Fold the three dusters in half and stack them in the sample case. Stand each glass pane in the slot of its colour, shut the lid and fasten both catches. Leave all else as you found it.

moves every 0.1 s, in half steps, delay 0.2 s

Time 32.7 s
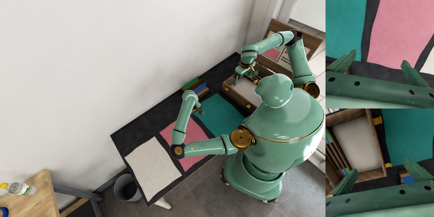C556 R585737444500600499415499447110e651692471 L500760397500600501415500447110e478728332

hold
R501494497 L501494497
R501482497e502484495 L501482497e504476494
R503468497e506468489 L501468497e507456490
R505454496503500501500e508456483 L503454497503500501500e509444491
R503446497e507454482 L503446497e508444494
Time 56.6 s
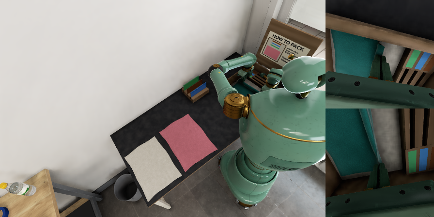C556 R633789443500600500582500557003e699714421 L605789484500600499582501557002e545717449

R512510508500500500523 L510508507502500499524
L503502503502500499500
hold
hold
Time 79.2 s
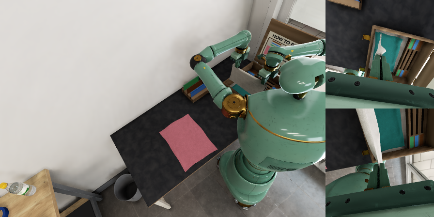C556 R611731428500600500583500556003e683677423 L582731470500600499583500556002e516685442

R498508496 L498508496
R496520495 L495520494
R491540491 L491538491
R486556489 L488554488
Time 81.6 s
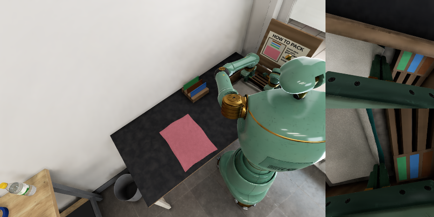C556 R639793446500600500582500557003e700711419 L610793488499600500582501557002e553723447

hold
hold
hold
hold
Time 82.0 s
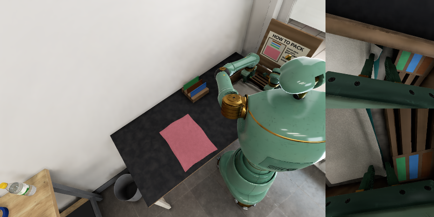C556 R639793446500600499582500557027e700712419 L610793488500600500582500557026e554723447

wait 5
R500492500 L500494500
R500484500500500500507 L500484500500500500507
R497472497 L496470495
R490462491500500500510 L489460490500500500511
R471450480 L471452480
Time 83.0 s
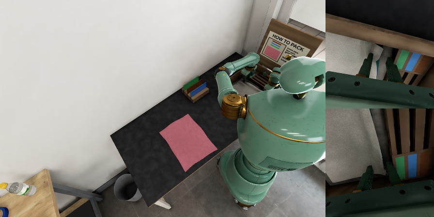C556 R639791447500600500582500557034e701711419 L610791488500600500582500557033e553722447

R454444470 L454446470
R440440459 L437440462
R431436454 L430436455
R434428455500502500500 L432426456
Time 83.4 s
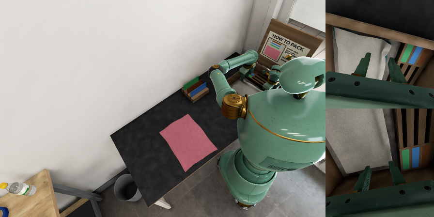C556 R632781442500600500582500557044e699705421 L604780483500600501582500557043e543717448

R441420461 L440420459
R453422468 L450420467
R463428475 L462426473
R474446481 L475444483
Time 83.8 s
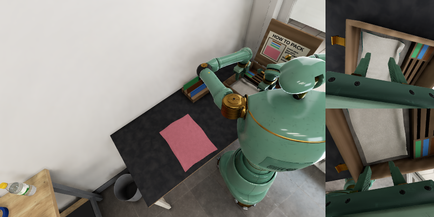C556 R619765433500600500583500556044e691698424 L590765474500600501582499557043e526708446

R485468487 L484466489
R493484494 L493484494
hold
hold
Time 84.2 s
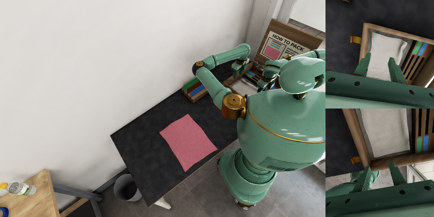C556 R614755429500600500583500556044e686691425 L586755471500600501582500557043e519701444

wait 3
B499502506
B496507516
B492511528
B489516539
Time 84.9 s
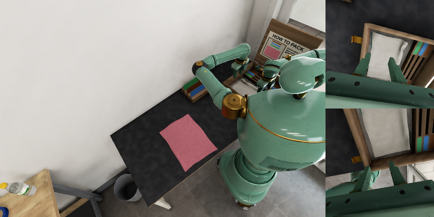C556 R613755429499600500582501557044e685691425 L585755471500600500582500557043e518700444

B487520550
B484523558
B481526566
L498498496 B479529573
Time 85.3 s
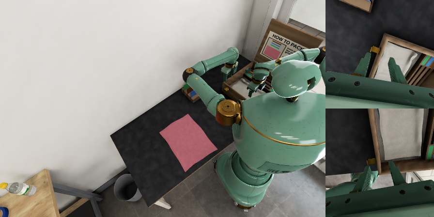C556 R597755426499600500575501566044e669691430 L564754464500600500575500566043e501700430

B478530577
B477531580
B477531580
B478531579
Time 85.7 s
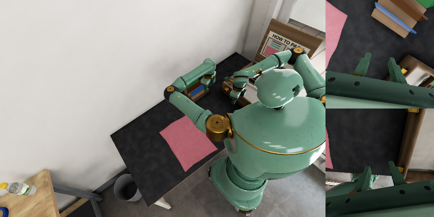C556 R567755416500600499560501580044e637691435 L527755446500600500560500580043e472700400

B478530578
B480528572
B482526565
B484523557
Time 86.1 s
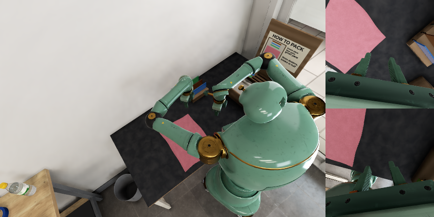C556 R537755398500600499540501592044e601691432 L491755418500600500540500592043e449700360

B487519548
B490514536
B493510525
B496506513
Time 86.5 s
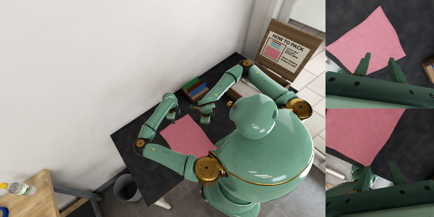C556 R518755380500600500524500597044e575691424 L469755391500600500523500597043e438700328

hold
hold
hold
R501502502500496500500 L500502496500496500500
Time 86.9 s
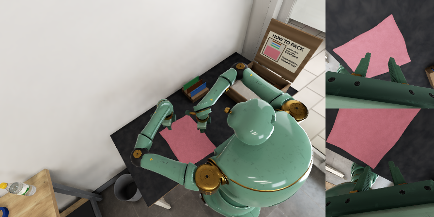C556 R514755374500600500519500598044e568690421 L465755383500600500519500598043e436700318

R498504505500490500500 L500504489500490500500
R496508511500484500500 L501508482500484500500
R495512518500476500500 L501512478500476500500
R493516523500470500500 L500516470500470500500
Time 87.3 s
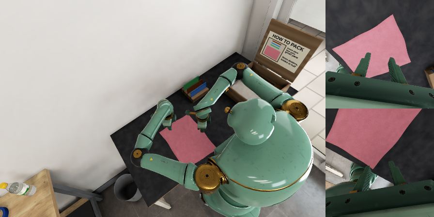C556 R514755375500600499517500598044e569691422 L465755383500600500517500599043e436700318

R492520526500466500500 L500518465500466500500
R492520526500462500500 L502520464500464500500
R492520526500462500500 L502520464500464500500
R492520526500462500500 L501520462498464501500
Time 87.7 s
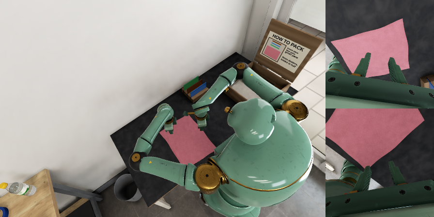C556 R512759379500600499495501600044e570691422 L465758377500600500495500600043e434701313

R492520526501464502500 L500520465498464501500
R492526526501466502500 L501526467500466500500
R493534523500470500500 L501532469500468500500
R494548516500476500500 L500548476500476500500
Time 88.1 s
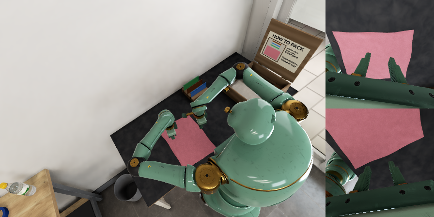C556 R510763385500600499468501595044e570692423 L465763370500600500469500595043e432701307

R496566511500482500500 L499566483500484500500
R499582507 L500584491500492500500
R501590502 L502592495
R500582500501500502500 L504582498
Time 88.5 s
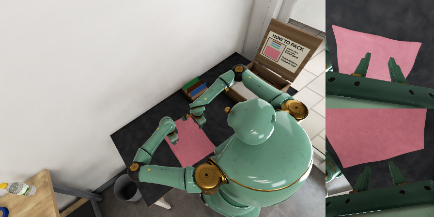C556 R509774389500600499451501587044e569697422 L465773365500600500452500588043e432706302

R502568499 L502566499
R502544499 L502544499
R502526499 L500528500
R500510500 L500510500
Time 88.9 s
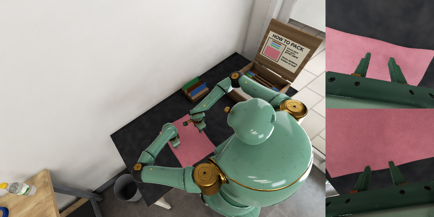C556 R509791389501600499450501587044e568708421 L465791364500600499450500587043e434716303

hold
hold
hold
R498504496 L497504499
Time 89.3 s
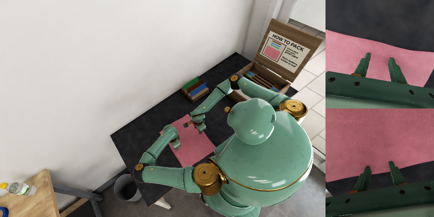C556 R509795389500600499450501587044e567710420 L465794364500600500451500587043e434718304

R497512493500498500500 L493512499500498500500
R497518493 L493518499
R498518496 L497520499
R499516498 L500516500
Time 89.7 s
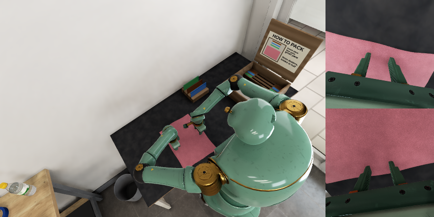C556 R508797388500600499450501586044e567711419 L464796364500600500450500587043e434718303

R500512500 L502512499
R500508500 L502508499
R500506500 L500508500
R500506500 L500508500
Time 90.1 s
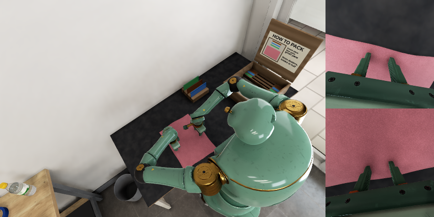C556 R508800388500600499450501586044e566714418 L464800364500600500450500586043e435720304

R500508500 L499508498
L499508498499500498500
hold
hold
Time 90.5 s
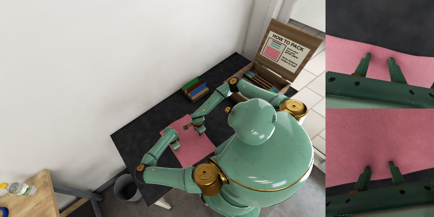C556 R508800388500600499450501586044e566714418 L464800364499600500450499586043e435721303

R500508500500500500490 L500508500499500498490
R500508500500500500490 L500508500499500498490
R502506499500500500490 L501508497497500499490
R502506499500500500490 L501508497497500499490
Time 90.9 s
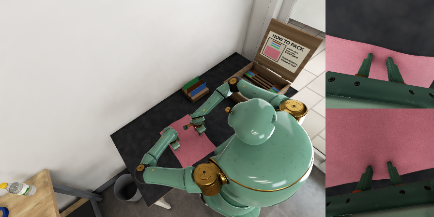C556 R508800388500600499450501586035e566714418 L464800364500600501450499586034e435721303

R501506502500500500490 L501508497497500499490
R501506502500500500490 L502508495499500498490
R501506502500500500491 L502506495499500498490
R500506500502500499491 L502508495497500499491
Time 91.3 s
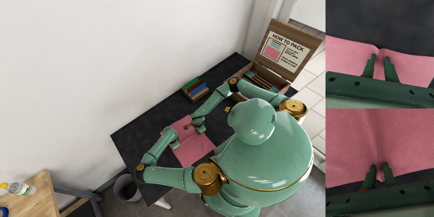C556 R508800388500600499450501586018e566714418 L464800365500600500450499586017e435721304

R500508500502500499495 L501508497498500501493
R501506502 L500508496498500501495
hold
hold
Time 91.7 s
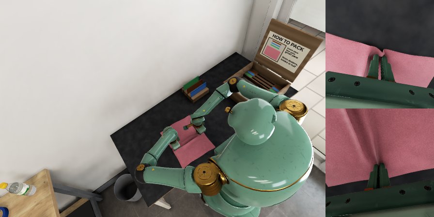C556 R508800388500600500449500586003e566714418 L464800364499600501450499586003e435721304

R501508502 L498508496499500498500
hold
hold
R501506502
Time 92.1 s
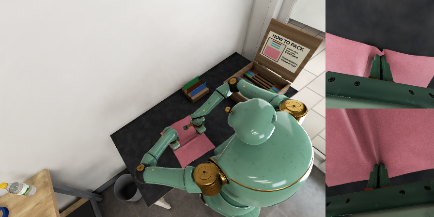C556 R508800388500600500449500586003e566714418 L464800364500600501450499586003e435721304

hold
hold
hold
R501508502
hold
hold
R501506502
hold
hold
R501508502
hold
hold
R501506502
hold
hold
R501508502
hold
hold
R501506502
hold
hold
R501508502
hold
hold
hold
R501506502
hold
hold
R501508502
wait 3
R501506502
L498510496
hold
hold
R501496502 L498498496
R502482504 L498484496
R502454504500502500500 L497456497
R502430504 L497428497
R502410504 L497408497
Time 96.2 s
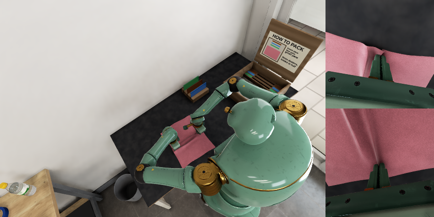C556 R508799388500600500449500586003e566713419 L464799364501600500450500586002e435720303

R502402504 L497400497496500502500
R502396505 L496394500
R502394504 L497394499
R502394504501502497500 L497394499499502503500
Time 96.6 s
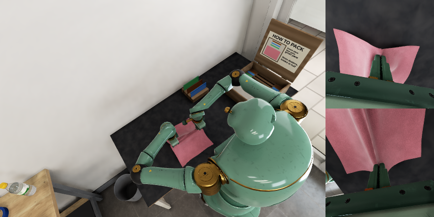C556 R507782389499600500450500586003e568702421 L464781364501600500450500586002e432711301

R503396501501504497500 L496396500
R505402498499508498500 L495402504496508502500
R508410492499514498500 L495410509496516502500
R511418484501524497500 L493418518498524501500
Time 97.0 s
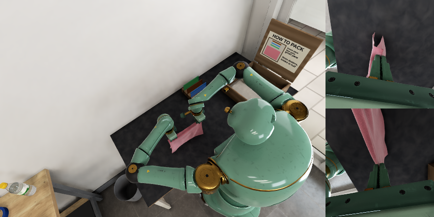C556 R507762389499600500450500587003e570688422 L464762364500600501450500587002e431699301

R513426475501530497500 L491424524498530501500
R515434469499534498500 L492434526498534501500
R513442470500536500500 L495442528498536501500
R512456468500536500500 L498456529500536500500
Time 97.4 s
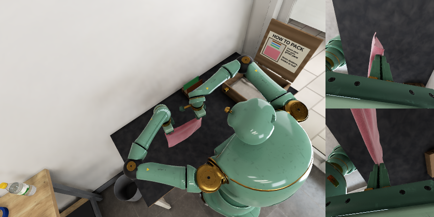C556 R509742386500600500465500594003e572678421 L463742368500600500465500594002e432691304

R510468467499536498500 L498468529500536500500
R505482467499536498500 L500482530500536500500
R503492468500536500500 L502492530500536500500
R504498470500532500500 L505498526500532500500
